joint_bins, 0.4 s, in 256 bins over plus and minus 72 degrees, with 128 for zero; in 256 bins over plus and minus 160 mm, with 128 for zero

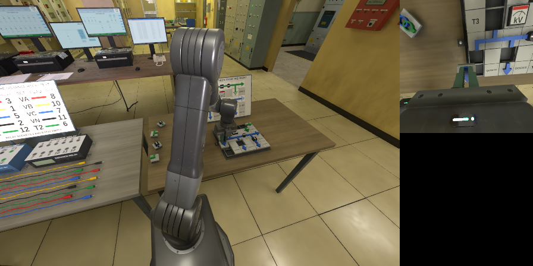R joints 34 34 95 0 50 -32, 394 -306 894, 0 0 -100, -3 -100 0, 9. Torso joints 422. Base. Head -16 43. Camera -90 -25 1469, 70 -20 -69, -28 -96 0

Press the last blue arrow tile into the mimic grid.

135 131 128 128 125 120 0 128 128 128 128 128 128
